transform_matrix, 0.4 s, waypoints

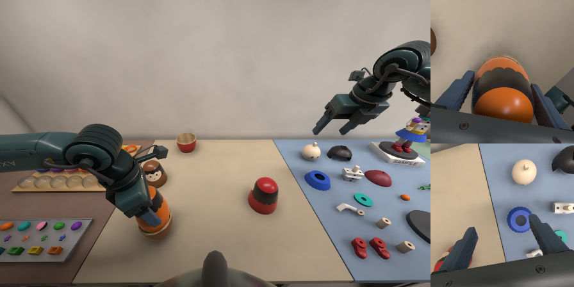R 507 -362 1024, 35 -1 -94, -1 -100 0, 75. L 321 163 907, 8 -15 -99, -86 -50 1, 79. Base. Head 0 36. Camera 117 0 1256, 81 0 -59, 0 -100 0
right matrix: 0.938 -0.009 0.346 0.507 -0.006 -1.000 -0.007 -0.362 0.346 0.005 -0.938 1.024; gripper: 0.075
left matrix: 0.496 -0.864 0.081 0.321 -0.851 -0.503 -0.150 0.163 0.170 0.005 -0.985 0.907; gripper: 0.079
base: 0.000 0.000 0.000
head: 0.000 0.628

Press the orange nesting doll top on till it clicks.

right matrix: 0.938 -0.009 0.346 0.507 -0.006 -1.000 -0.007 -0.363 0.346 0.004 -0.938 1.024
left matrix: 0.496 -0.864 0.080 0.320 -0.852 -0.503 -0.148 0.163 0.168 0.005 -0.986 0.873; gripper: 0.094
